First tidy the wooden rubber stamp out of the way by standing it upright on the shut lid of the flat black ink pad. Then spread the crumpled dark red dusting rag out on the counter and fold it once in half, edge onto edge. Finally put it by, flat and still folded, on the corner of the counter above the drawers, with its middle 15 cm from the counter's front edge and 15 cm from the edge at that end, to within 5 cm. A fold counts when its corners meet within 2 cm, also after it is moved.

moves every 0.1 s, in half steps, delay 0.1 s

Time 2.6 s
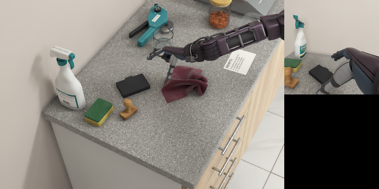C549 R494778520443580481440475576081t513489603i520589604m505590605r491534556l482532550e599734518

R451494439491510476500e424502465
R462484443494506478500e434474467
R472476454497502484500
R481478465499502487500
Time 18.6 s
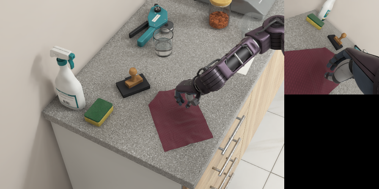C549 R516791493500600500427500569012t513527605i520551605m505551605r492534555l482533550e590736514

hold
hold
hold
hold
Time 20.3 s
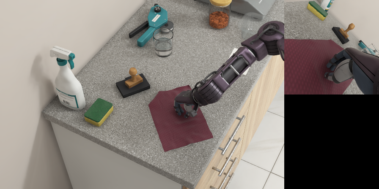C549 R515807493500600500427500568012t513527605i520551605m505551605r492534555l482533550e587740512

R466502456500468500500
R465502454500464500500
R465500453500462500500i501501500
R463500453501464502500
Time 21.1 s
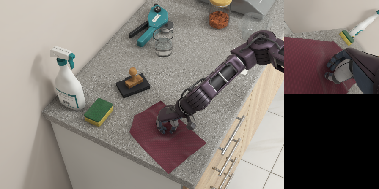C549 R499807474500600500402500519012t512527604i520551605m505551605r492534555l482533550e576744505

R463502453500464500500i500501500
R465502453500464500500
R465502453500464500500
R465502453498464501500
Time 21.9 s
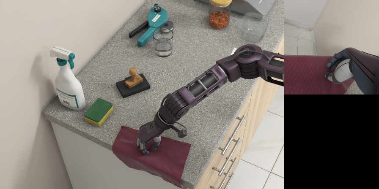C549 R485807456500600500404500472012t512527604i520552605m505551605r492534555l482533550e565747493

Ri500499500
R502502499500500500500
hold
hold
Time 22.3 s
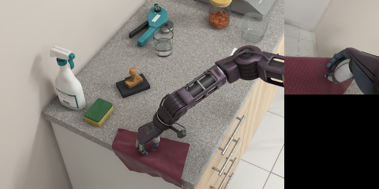C549 R485807456500600500404500472012t513527604i520551605m505551605r492534555l482533550e565747493

hold
hold
hold
hold
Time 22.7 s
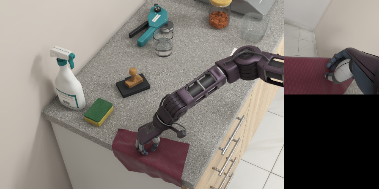C549 R485807456500600500404500471012t513527604i520551605m505551605r492534555l482533550e565747493

hold
hold
hold
hold
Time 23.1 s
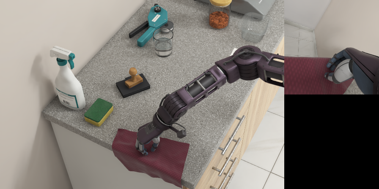C549 R485807456500600500404500471012t513527604i520551605m505551605r492534555l482533550e565747493

Rt501501500
hold
hold
hold
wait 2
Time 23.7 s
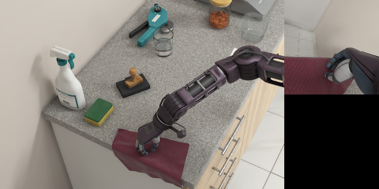C549 R485807456500600500404500471011t513527604i520551605m505551605r492534555l482533550e565747493

hold
R504502503
R514502520
R525502539
R535502556t499498500
R540502563i500501500
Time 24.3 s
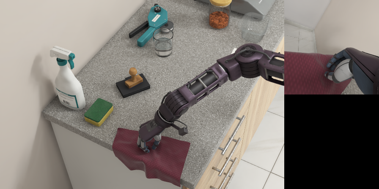C549 R487807460500600500404500472010t514529604i520551605m505551605r492534555l482533550e567746496

R543502564t499497501
R541502565t499498501i499501500
R541502565t499498501
R542502566
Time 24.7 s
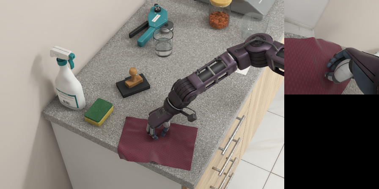C549 R495807475499600500404499472011t513528604i520552605m505551605r492534555l482533550e578743506

R542502566i500499500
R540502563t498497500
R534502555
R527502545
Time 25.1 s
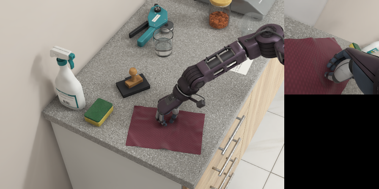C549 R502807487499600500404499472011t513528605i519552605m505551605r492534555l482533550e585741511

R516502525t499497501
hold
hold
R504502498
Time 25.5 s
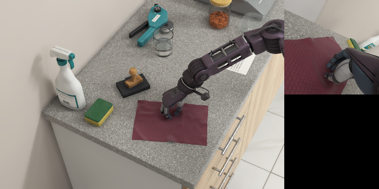C549 R506807493499600500404499472012t512527605i520551605m505551605r492534555l482533550e589739513

hold
R504498500t500495500i500504500m500504500
R503478501t500494500
R497456499500502500500t501494500
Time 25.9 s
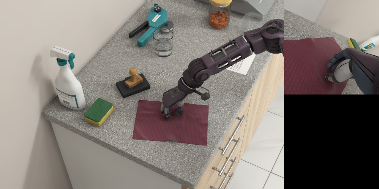C549 R506806493500600500404500472018t512523605i520554605m505554605r492534555l482533550e589739513

R480446496500510500500t501500499
R460450494500518500500
R438470494500526500500t500503500
R421490493500532500500
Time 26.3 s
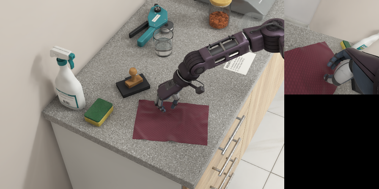C549 R500797493500600500402500481020t513523604i520555605m505555605r492534555l482533550e588738513

R416498491500536500500
R417500492500536500500
R431498495501530502500
R449498495503522501500
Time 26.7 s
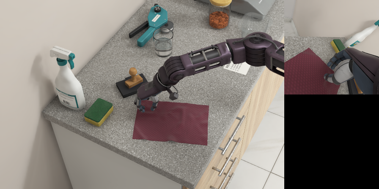C549 R482796492501600499400501506019t512524605i520555605m505555605r492534555l482533550e573742502

R472498497503512501500
hold
hold
hold
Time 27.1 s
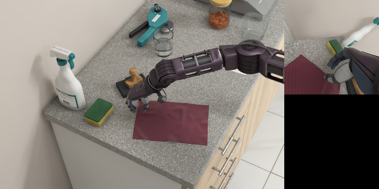C549 R477796492500600500401500513019t512524605i520555605m505555605r492534555l482533550e567743496

hold
R504524500500502500500
R508546503e498512496
R505552502
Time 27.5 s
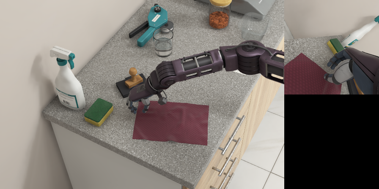C549 R477800492500600500401500514019t512524605i520555605m505555605r492534555l482533550e567744496

R503544501
R504526498
R504506498
hold
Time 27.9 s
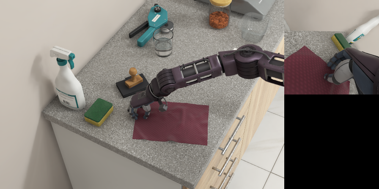C549 R478807492500600500401500514019t512524605i520555605m505555605r492534555l482533550e566747494

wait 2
R501502497t500499500
Rt500505500i500496500m500496500
R504504498
Ri500496500m500496500
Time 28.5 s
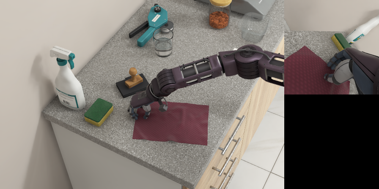C549 R478807492500600500401500514015t512525605i520553605m505554605r492534555l482533550e566747494

R502506499t501506500i500496500m500496500
Ri500496500m500496500
Rt500505500i500496500m500496500
Rt500506499i500496500m500496500
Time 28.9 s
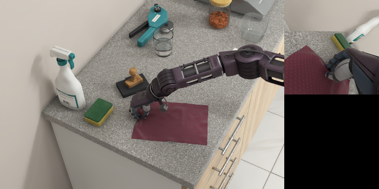C549 R478807492500600500401500514005t512531605i520548605m505549605r492534555l482533550e566747494

Rt500506499i500496500m500496500
Rt500506500i500496500m500495500
Ri500495500m500495500
Rt500501499i500495499m500494499
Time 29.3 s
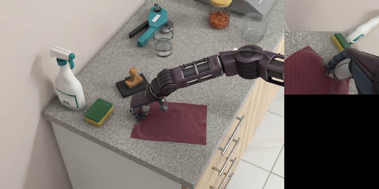C549 R478807492500600500401500514000t512534605i520545606m506545606r492534555l482533550e566747494

R502506499i500493498m500499499
Rt501509497i499496498m499496498
Rt502516496i498495498m499495497r500500498l500500498
Rt502521493i497494497m499492496
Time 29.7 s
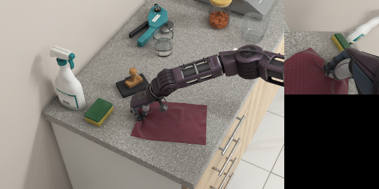C549 R478807492500600500401500514000t512533605i521542605m505544605r492534555l482533550e566747494

Ri497493497r500500497l501500498
Rl501501498
Rt503519493r500500498
Rr500500498l500500498
Rr500500498l500500498
Rr500500498
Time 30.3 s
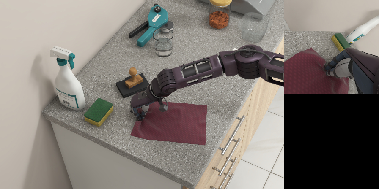C549 R478807492500600500401500514000t511535605i519543605m506545606r492534551l482533546e566747494

Rr500500498l500500498
Rr500501498l500501498
R504504498
R513488499501500502500
R524472495502500504500r499501499l500501499
R540456492501500506500
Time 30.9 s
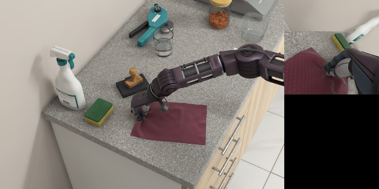C549 R479806492499600500401499514000t511535605i519543605m506545606r492535548l482534543e569746498

R552452489500500509500
R563458488501500511500r500501499
R569466487501500511500
R571476487501500511500
